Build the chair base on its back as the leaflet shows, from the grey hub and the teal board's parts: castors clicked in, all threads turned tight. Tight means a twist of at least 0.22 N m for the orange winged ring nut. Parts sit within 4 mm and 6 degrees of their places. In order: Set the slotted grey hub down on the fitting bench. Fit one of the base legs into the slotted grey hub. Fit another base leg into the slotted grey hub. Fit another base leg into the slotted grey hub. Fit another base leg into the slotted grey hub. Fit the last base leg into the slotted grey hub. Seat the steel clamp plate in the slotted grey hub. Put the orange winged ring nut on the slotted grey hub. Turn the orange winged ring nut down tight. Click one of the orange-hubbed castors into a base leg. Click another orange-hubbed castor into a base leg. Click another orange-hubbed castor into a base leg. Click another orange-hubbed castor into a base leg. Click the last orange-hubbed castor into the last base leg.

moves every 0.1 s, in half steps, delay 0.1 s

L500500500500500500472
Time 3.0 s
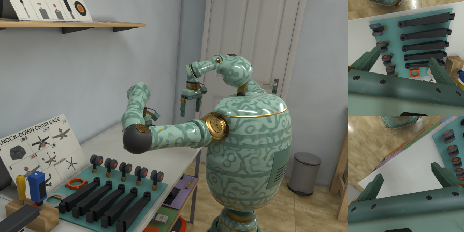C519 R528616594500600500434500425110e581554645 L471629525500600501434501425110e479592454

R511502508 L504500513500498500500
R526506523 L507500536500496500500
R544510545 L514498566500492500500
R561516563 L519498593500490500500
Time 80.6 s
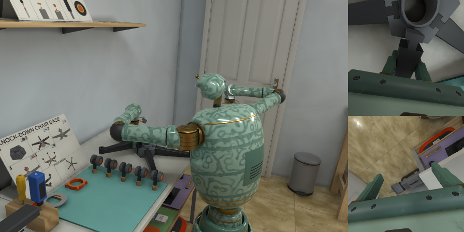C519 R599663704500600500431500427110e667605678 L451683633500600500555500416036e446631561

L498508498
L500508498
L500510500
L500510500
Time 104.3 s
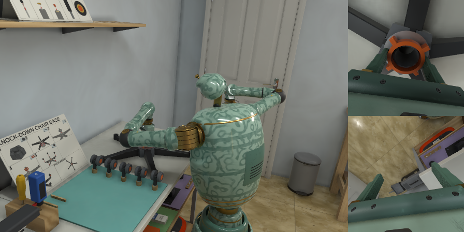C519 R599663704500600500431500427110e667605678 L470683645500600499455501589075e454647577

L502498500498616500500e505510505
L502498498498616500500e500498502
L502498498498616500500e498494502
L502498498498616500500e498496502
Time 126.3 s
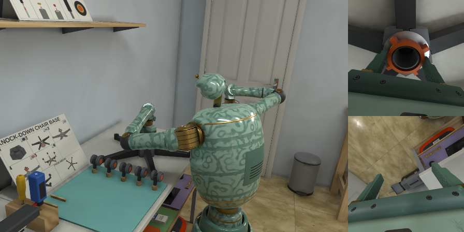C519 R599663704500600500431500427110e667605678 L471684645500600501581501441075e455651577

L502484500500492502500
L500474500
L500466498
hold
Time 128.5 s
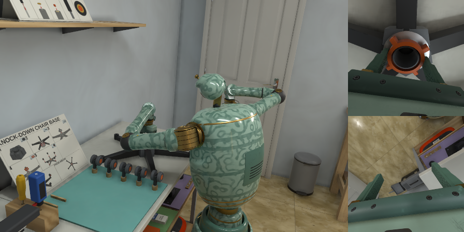C519 R599663704500600500431500427110e667605678 L471684645499600501583501444075e455652578

hold
hold
L500502498500500500513
hold
hold
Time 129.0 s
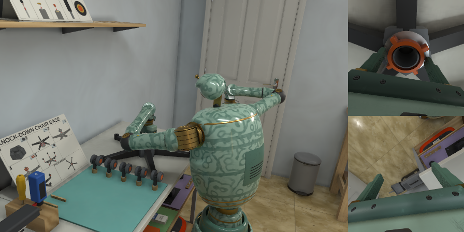C519 R599662704500600500431500427110e667605678 L471684645499600501583501444088e455652578

hold
L500490500
L500472500
L494458489500486500500
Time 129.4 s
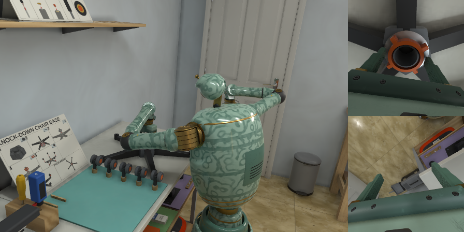C519 R599663704500600500431500427110e667605678 L471682645499600501583501444088e455651578

L485450473498464502500
L478456457496446501500
L473472448496434501500
L470484443494430501500
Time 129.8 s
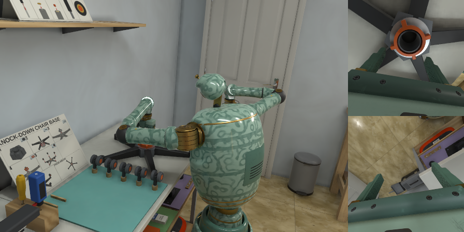C519 R599663704500600500431500427110e667605678 L467673639498600498595501470088e450640574

L471488441494428501500
L471490441494428501500
L472492444492428498500
L472492444493428497500
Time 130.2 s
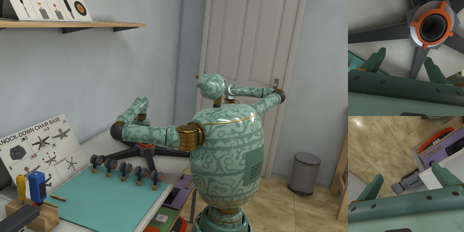C519 R599663704500600500431500427110e667605678 L461671627500600494597501524088e446631562

L472490444494428497500
L474490444494428497500
L474492444494428497500
L474492444495428495500
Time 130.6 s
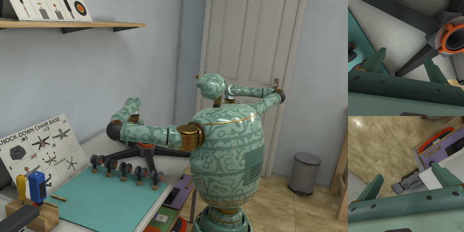C519 R599663704500600500431500427110e667605678 L455670615508599492571501570088e445625549

L474490446497428495500
L473490448497428495500
L473492448497428493500
L473492448499428494500
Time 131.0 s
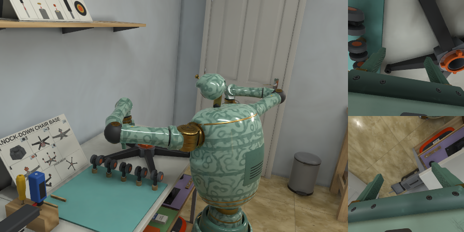C519 R599663704500600500431500427110e667605678 L450668603515599496524500597088e445622536

L472492446499430494500
L471490448501430494500
L471492450501428494500
L471492450501428496500
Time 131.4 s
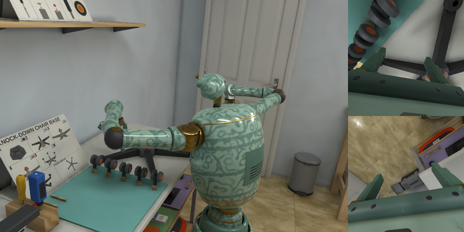C519 R599663704500600500431500427110e667605678 L443666592520598506471500596088e449622521

L471492450503428496500
L471492450503428496500
L469494449503430496500
L470502453505436497500
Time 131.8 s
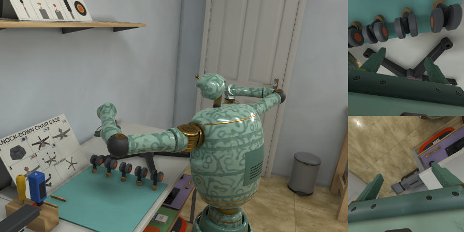C519 R599662704500600500431500427110e667605678 L437665581517597518426500567088e455624507

L475510459505444497500
L483522470502460498500
L491532486500480500500
L497528495500494500500
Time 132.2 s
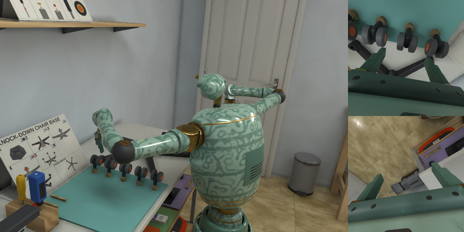C519 R599662704500600500431500427110e667605678 L432668574511596526407500536088e461626498

L500514498
hold
hold
hold
L500498500500500500478
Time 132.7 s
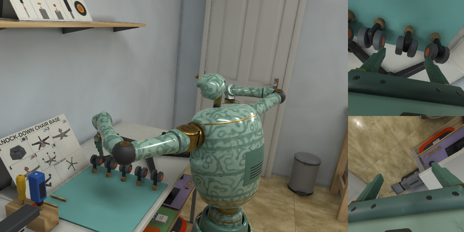C519 R599662704500600500431500427110e667605678 L432671574510596526406501535088e462627497

hold
hold
hold
L502508500
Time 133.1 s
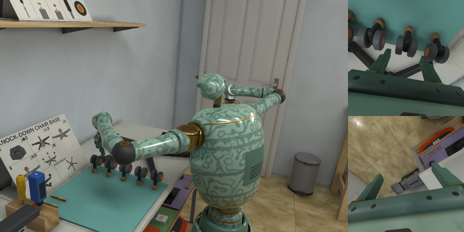C519 R599663704500600500431500427110e667605678 L432671574510596526406501535066e462627497

L506524503502498502500
L508540502
L504548499
L502548498
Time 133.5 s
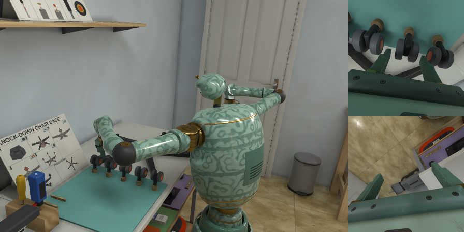C519 R599663704500600500431500427110e667605678 L433677574509596527406500534066e463627496

L500540500
L500528500
hold
L502502498
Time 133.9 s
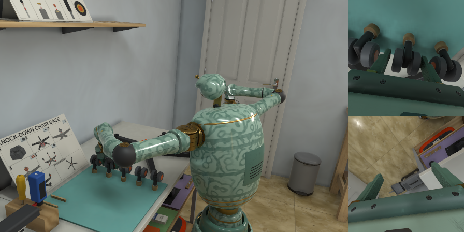C519 R599663704500600500431500427110e667605678 L433685574509596527406500534066e463628496

hold
hold
L500498500500500500460
L500498500500500500460
